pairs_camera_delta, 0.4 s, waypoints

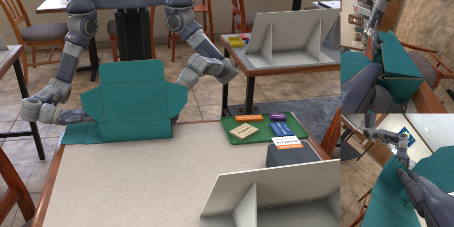R -268 70 1258, 59 74 33, 81 -55 -21, 29, tips 57 104 74, 26 141 98, 4 153 102, -17 145 97, -39 122 86. L -15 30 1254, -2 100 -5, 100 2 3, 42, tips 15 -20 123, 21 -77 125, 5 -78 126, -13 -81 122, -27 -77 109. Base. Camera 1428, -4 -87 -50

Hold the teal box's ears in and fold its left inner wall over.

R: position x=+2 y=+5 z=+4 rotation rx=+0.9 ry=-0.7 rz=+1.3 grip=-2 thumb thumb_x=-4 thumb_y=+1 thumb_z=+0 index index_x=+3 index_y=-2 index_z=+2 little little_x=-1 little_y=-7 little_z=+6 | L: position x=-3 y=-3 z=-20 rotation rx=+12.8 ry=+0.6 rz=-7.0 grip=+10 thumb thumb_x=+0 thumb_y=+7 thumb_z=+0 index index_x=+0 index_y=-5 index_z=+0 middle middle_x=+0 middle_y=-5 middle_z=-1 ring ring_x=+0 ring_y=-7 ring_z=+0 little little_x=+0 little_y=-6 little_z=+0
